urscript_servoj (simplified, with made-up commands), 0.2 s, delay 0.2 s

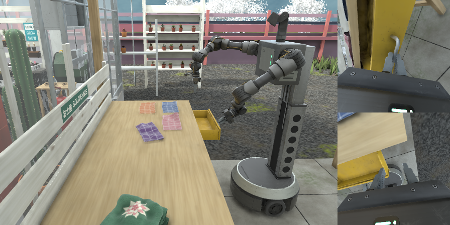R joints 100 26 -126 79 -61 15 -31, 602 -285 915, 0 0 -100, -9 -100 0, 49. L joints 55 -2 -125 88 -28 -90 -117, 452 -5 721, 82 0 -57, -57 -1 -82, 9. Torso joints 773. Base. Camera 923 1748 1486, -4 -93 -36, -100 4 0
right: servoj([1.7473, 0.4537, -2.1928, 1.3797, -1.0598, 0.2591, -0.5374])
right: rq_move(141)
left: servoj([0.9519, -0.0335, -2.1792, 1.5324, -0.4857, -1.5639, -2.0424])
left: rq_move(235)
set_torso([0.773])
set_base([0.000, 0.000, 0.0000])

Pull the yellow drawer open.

right: servoj([1.7501, 0.4569, -2.1911, 1.3891, -1.0608, 0.2548, -0.5326])
left: servoj([0.9071, -0.0249, -2.1681, 1.5886, -0.4989, -1.6415, -2.0423])
left: rq_move(255)
